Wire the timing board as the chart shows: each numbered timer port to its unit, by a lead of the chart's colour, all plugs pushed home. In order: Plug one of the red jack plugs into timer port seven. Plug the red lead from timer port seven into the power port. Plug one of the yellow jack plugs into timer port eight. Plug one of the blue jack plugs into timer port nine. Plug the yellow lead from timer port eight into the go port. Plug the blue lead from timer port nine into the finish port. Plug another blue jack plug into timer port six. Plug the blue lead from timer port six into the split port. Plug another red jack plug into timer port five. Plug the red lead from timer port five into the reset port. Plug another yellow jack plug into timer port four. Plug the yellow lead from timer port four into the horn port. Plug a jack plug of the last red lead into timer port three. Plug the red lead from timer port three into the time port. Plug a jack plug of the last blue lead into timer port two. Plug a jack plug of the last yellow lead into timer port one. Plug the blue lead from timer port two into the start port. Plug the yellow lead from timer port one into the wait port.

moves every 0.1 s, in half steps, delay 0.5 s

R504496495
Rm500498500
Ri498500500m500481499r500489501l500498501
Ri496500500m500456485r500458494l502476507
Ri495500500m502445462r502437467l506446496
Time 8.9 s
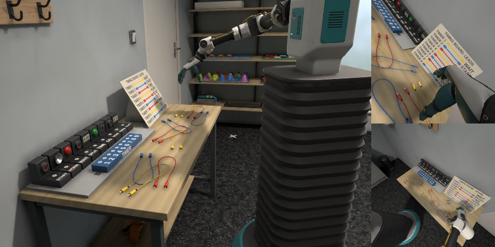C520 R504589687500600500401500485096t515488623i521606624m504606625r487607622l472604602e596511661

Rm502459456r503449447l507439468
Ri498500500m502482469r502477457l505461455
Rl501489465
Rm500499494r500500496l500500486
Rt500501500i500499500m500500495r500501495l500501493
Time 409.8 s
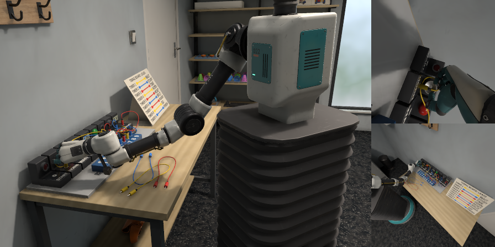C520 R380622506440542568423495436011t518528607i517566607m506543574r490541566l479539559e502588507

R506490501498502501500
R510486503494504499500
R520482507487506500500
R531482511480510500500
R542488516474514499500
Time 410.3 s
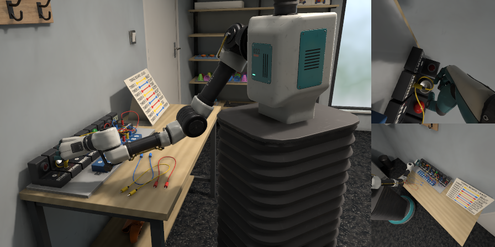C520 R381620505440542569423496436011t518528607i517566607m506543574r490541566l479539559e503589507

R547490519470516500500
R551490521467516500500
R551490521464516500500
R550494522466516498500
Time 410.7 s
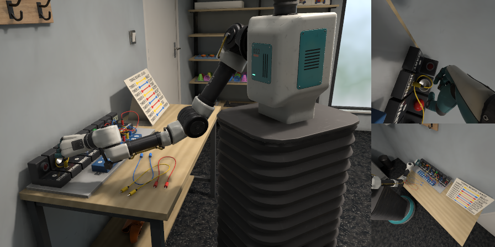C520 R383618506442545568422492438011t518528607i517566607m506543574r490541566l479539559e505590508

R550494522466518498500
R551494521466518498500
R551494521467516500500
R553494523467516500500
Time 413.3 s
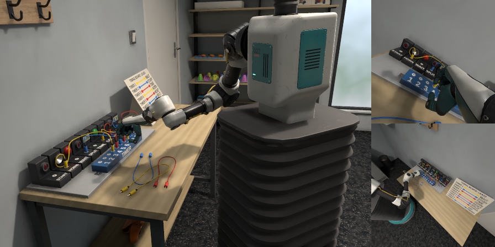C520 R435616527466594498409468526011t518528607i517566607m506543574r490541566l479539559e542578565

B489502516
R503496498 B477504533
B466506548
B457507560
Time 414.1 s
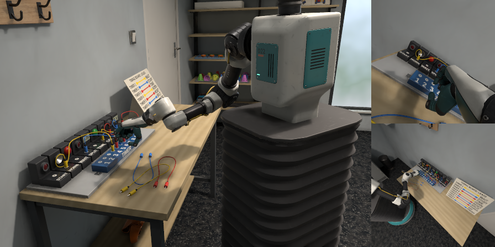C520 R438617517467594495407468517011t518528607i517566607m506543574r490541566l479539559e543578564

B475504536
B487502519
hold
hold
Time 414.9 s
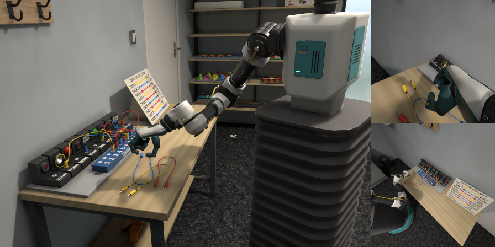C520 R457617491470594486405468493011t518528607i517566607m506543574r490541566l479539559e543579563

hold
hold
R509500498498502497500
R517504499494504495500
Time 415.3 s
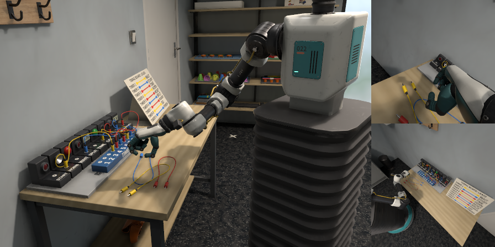C520 R456617491470594486405468493011t518528607i517566607m506543574r490541566l479539559e543578564

R531508501489506489500
R542514503485508484500
R552518503480512480500
R559522505477514477500
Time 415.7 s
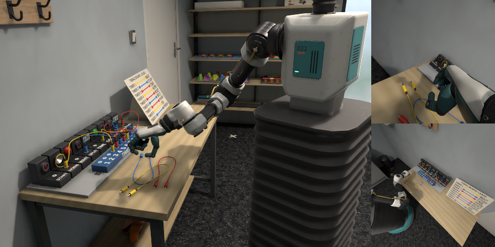C520 R457617491470594485405469493011t518528607i517566607m506543574r490541566l479539559e544578564

R561526504476514475500
R555528503479512479500
R544530502482510483500
R533530500487506487500
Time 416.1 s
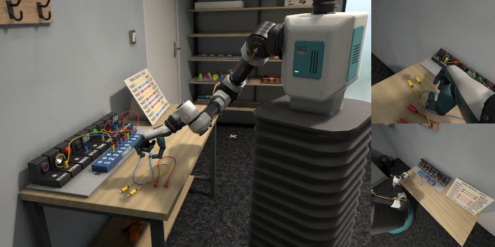C520 R465620492479595476402479503011t518528607i517566607m506543574r490541566l479539559e547575568

R519524498494502492500
R509518498
R502510499499500498500
hold
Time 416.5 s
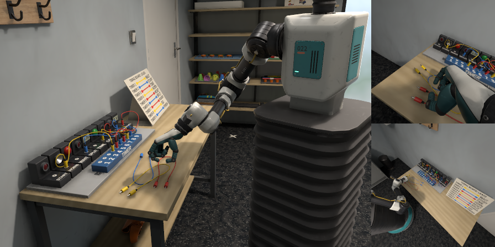C520 R477627492491592462401496514011t518528607i517566607m506543574r490541566l479539559e553573572

hold
hold
R500506490
R498516484
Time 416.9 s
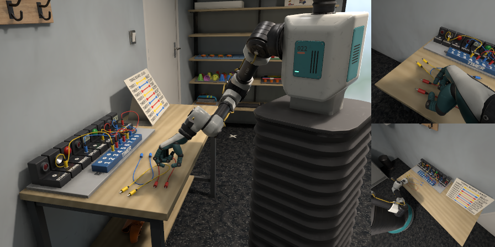C520 R480631492494591459401500515011t518528607i517566607m506543574r490541566l479539559e556575571

R496530475
R494540469498498501500
R496542472
R498540481
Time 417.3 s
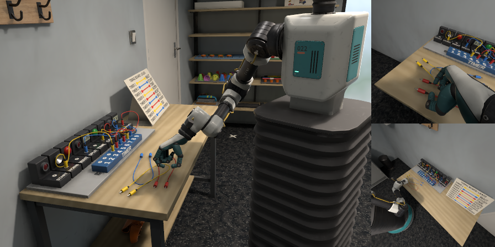C520 R480632492494591459401500515011t518528607i517566607m506543574r490541566l479539559e557576570

R499532488
R501524494
R502514499
R500512500
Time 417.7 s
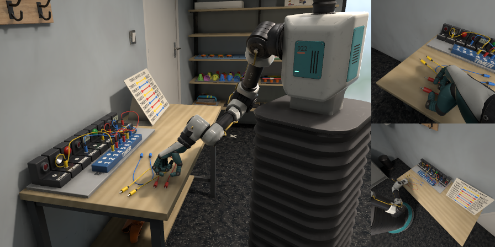C520 R479639487494591458401500514011t518528607i517566607m506543574r490541566l479539559e562584562

R496502498
R496502501
hold
hold
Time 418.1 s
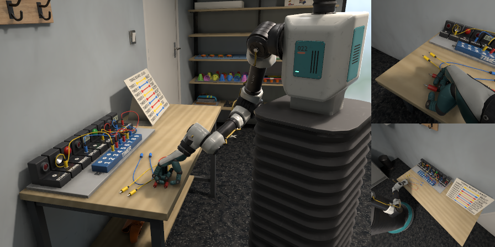C520 R479645485494591458401499514011t518528607i518565607m507543574r490541566l479539559e566589555

Rt499505500i500496500
hold
Ri500496500
R499500498i500496500
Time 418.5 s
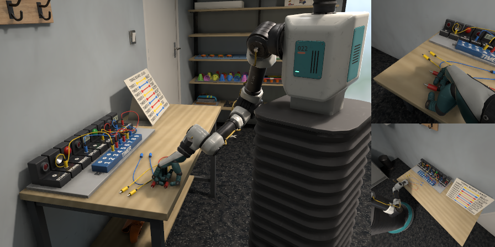C520 R478646485494591458401500514011t518528606i517566607m507543574r490541566l479539559e566589555

Ri500496501
Rt499502500i500496500
Rt500503500i501495500
Rt500499500i500499500
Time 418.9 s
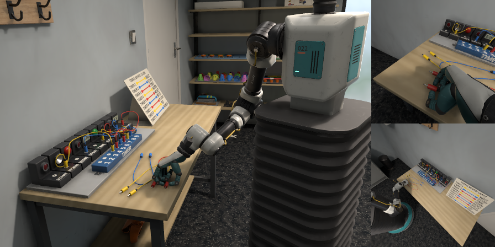C520 R478646485494591458401500514006t518532606i518562607m507543574r490541566l479539559e565589555

Rt500502499i500498499m500500499l500500499
Rt501505497i501495497m500500497r500500497l500500497
Rt500507497i501494497l501500497
Ri501494497m500500497
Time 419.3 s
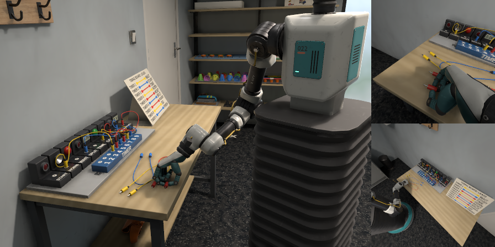C520 R478646485494591458401500514002t518533606i518558608m507543574r490541566l479539559e565589554

R502500499t500506498m500500497r500500497l501501498
Rt500507497i501493497m500500497l500500498
Rm500500497r500500497l500500498
R502498499t501508496i502491496m500500497r500500497l500500498
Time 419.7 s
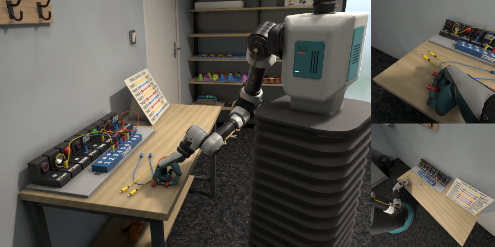C520 R478646485494591458401500514001t518534605i519557607m507543573r490541564l479539558e565589554

R502488499t502514493i503486493m500500497l500501498
R500472500t502517490i503484490m500500497r499501498l500501498
R496452501504498502500t502515492i503486492m500500497r499501498l500501498
R489440506508496501500t501510495i502491495r500501498
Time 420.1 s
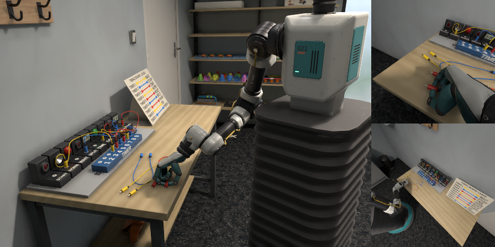C520 R478646485494591458401500514000t518535605i519557607m507543569r490541561l479540555e565589554

R479434511515494503500t501509496i502492496m500501498r500501498l500501499
R469436519522492506500l500501499
R460442523527488509500i501492496m500502499r500501499
R455454527532486508500
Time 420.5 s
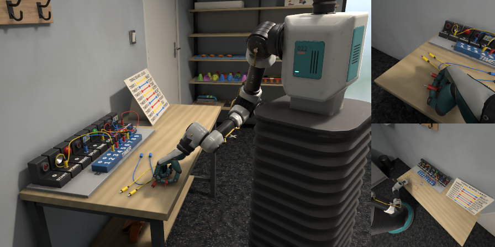C520 R478641486494591459401499514000t518535606i519556607m507543565r490541558l479541552e564588557

R453460531535486509500
R452464532533486510500
R453468531533486510500
R453470531535486509500
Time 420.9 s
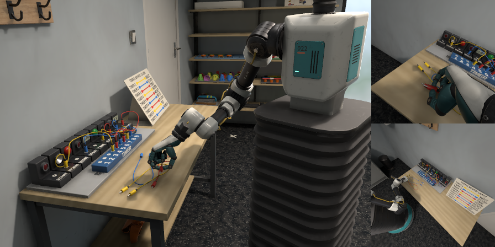C520 R473629490492595470401495509001t518535606i520556608m507544563r490542556l478542551e555582563

R453472531535486509500t501510495i501491495
R453472531533486510500t501509496i501492496
R454476533534486512500
R454478533534486512500
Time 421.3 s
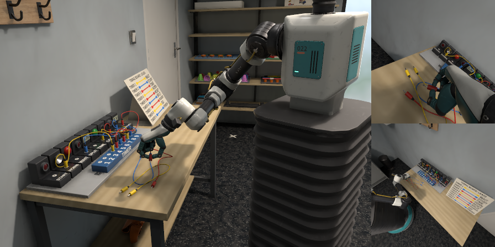C520 R461621499487599496401487494001t518535606i519556608m507545562r490542556l478542551e537570569

R453480531533486510500t502511494i502490494
R453482531535486509500t502513493i502488493
R454486533535486509500t502515492i503487492
R456486534533486510500t502517491i502485491
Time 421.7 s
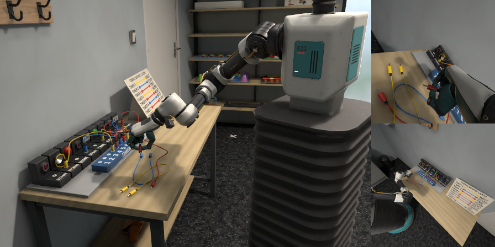C520 R451616506480597516403484481001t518535606i519556608m507545562r490542556l478542551e531565569

R454488533533486510500t503518489i500484489
R454490533534486512500t503519489i503483489
R456494534534486512500
R456494534533486510500t503519489
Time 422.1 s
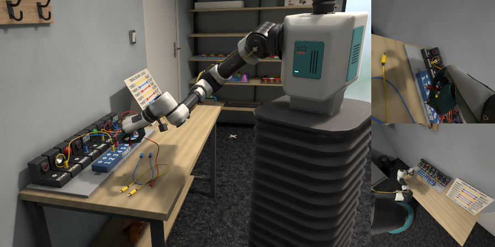C520 R440612514471588538407484467001t518535606i522556608m507546562r490542556l478542551e527564568

R456498534533486510500
R456500534533486510500
R457506533531486511500
R462512529527488509500
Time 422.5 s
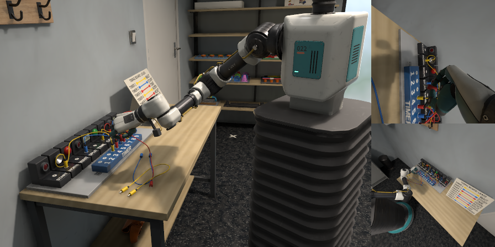C520 R430610522460574554412487453001t518535606i519556608m507546562r490542556l478542551e526566565

R469520526523490507500
R478522517516492505500t503517490i503484490r499501500
R489520509510494503500t503515491i503486491
R498514501504498502500t502511494i501490494m500500499r500501499
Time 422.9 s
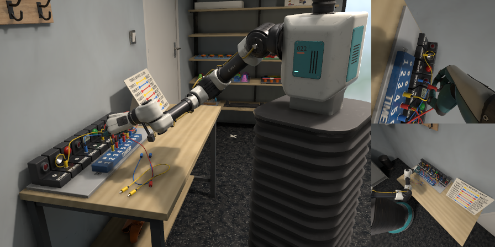C520 R419609531449556566418494442001t518535606i519556608m507546562r490542556l478542551e526570561

R502504499t502508496i502492496
R502500499
Rm500500501
hold
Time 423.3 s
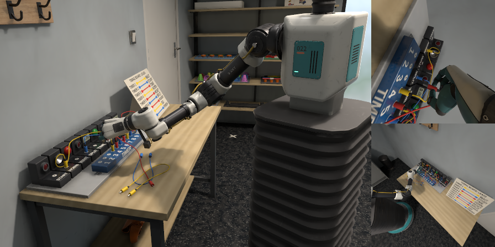C520 R412615536442542570423500436001t518535606i519556608m507546562r490543556l478542551e526575556

hold
hold
R503494500
R503492500
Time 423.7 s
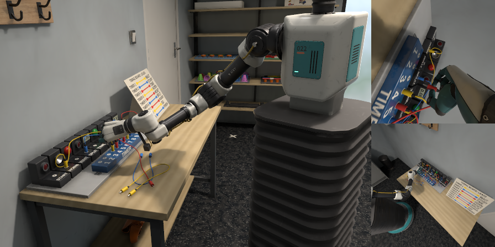C520 R412616536442542570423500436001t519535606i519556608m507545562r490543555l478542550e526576555

R503494500
hold
hold
R499506498
R499520498498500501500
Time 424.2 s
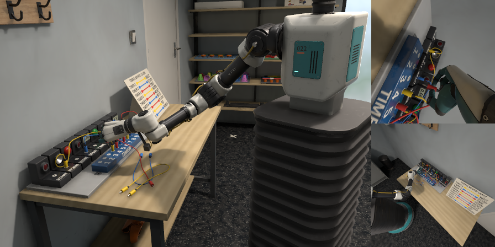C520 R412616536442542570423500436001t519535606i520556608m507546563r490543555l478542550e526575555

R500534497497500502500
R500538497
R500530497498498501500
R502518499
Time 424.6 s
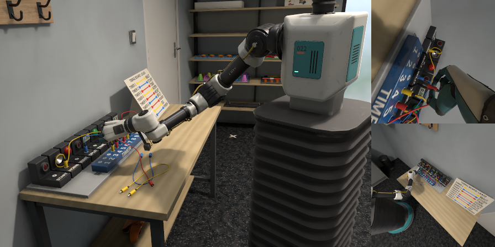C520 R412616536442542570423500436001t519535606i520556608m507546563r490543555l478542550e526576555

R502506499
hold
hold
hold
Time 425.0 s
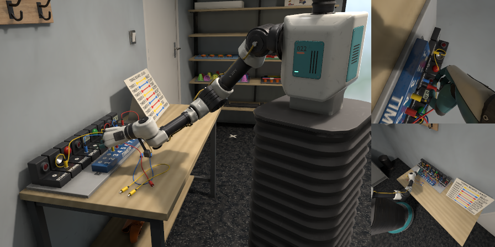C520 R412624536442542569423498436001t519535606i520556608m507546563r490543555l478542550e527580550

R502498499
R502500499
R502504499
R502506499
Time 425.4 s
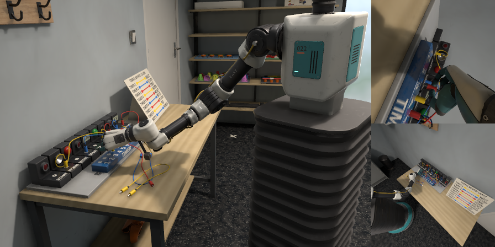C520 R412625536441542569423498436001t519535606i520556608m507546563r490543555l478542550e528580550

R503506498
R503506498
hold
R503500498t502511495i501490494r499500501
Rt502513493i501488492
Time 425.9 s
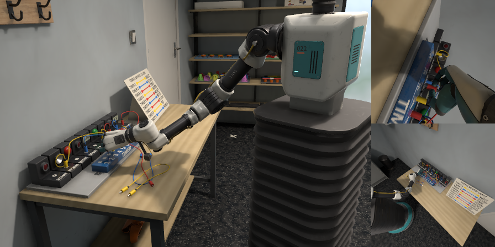C520 R412627536441542569423498436001t519535606i520557608m507546563r490543555l478542550e528581549

Rt503515492i502486491
Rt503518489i502483487
R506504498t504521487i503480485
R508510497t504522487i504481487
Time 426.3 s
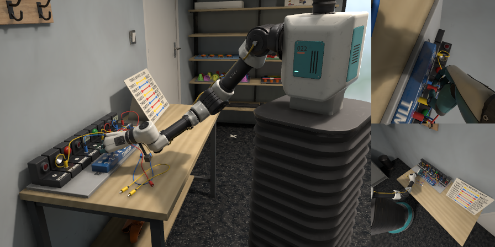C520 R412628536441542569423498436001t518535606i520557608m507546563r490543555l478542550e528581548

R510516500
R511520501
R510522503
R510526503
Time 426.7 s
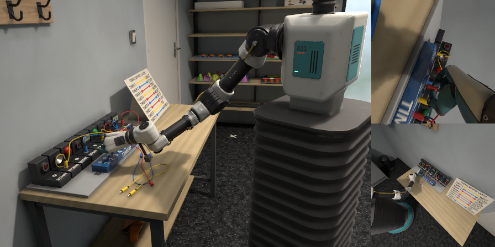C520 R412628536441542569423498436001t518535606i519556607m507546563r489543556l478542551e528581548

R508524504t505520487i505479485
R510518503t504520487
hold
hold
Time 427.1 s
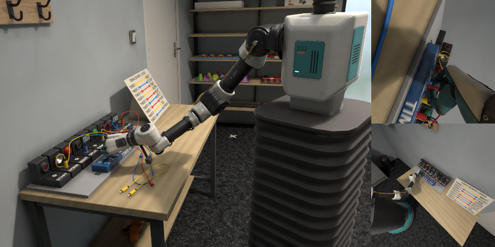C520 R413630535441542569424497436000t517536606i518557609m507546563r489543556l478542551e528582547

R507510502500500500500
R506506501
R503500500
R502496499t504515491i504483489
R502496499t501506497i501494497
